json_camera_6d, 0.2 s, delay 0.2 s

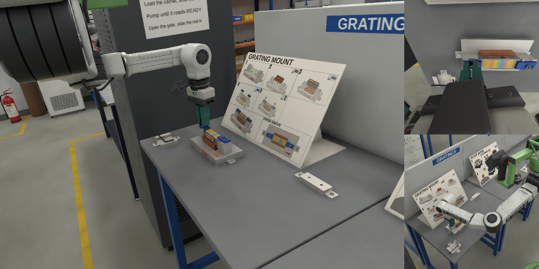R 6 -45 971, 11 90 42, 61 27 -75, 9. Base. Camera 447, -11 -90 -42
{"arm": {"position": [0.006, -0.045, 0.971], "rotation": [0.787, -0.335, 0.518, 0.607, 0.272, -0.746], "gripper": 0.009}, "base": [0.000, 0.000, 0.000]}

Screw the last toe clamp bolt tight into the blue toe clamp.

{"arm": {"position": [0.007, -0.044, 0.971], "rotation": [0.959, 0.014, -0.283, -0.260, 0.434, -0.862], "gripper": 0.000}, "base": [0.000, 0.000, 0.000]}
